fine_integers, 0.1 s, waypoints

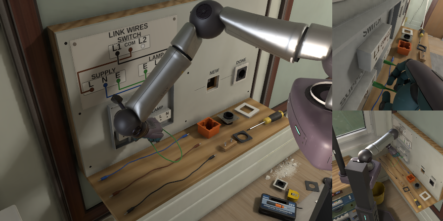R 570 -133 117, 31 -31 -90, -70 -71 0, 5, tips 18 32 106, 18 62 108, 6 43 74, -10 40 66, -21 39 60. Base. Camera 381 665 802, 11 -81 -57, -99 -14 0
57017,-13320,11653,26835,-11019,6188,507,1782,3239,10646,1837,6169,10800,639,4324,7410,-1011,4020,6607,-2148,3873,5952,0,0,0

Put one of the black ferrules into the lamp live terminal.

57048,-13354,11633,26834,-11022,6188,483,1773,3256,10644,1841,6139,10787,638,4339,7420,-1013,4024,6627,-2087,3885,5897,0,-4,2
